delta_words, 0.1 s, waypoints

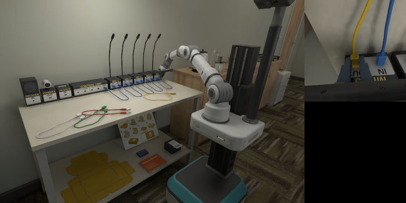R 105 459 1744, -27 90 34, -77 0 -63, 15. Base. Camera 1301, 1 38 92, 100 -3 0

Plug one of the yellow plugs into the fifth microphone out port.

R right 1 up 1 near 1 tipaway 0 open 13 B500500500
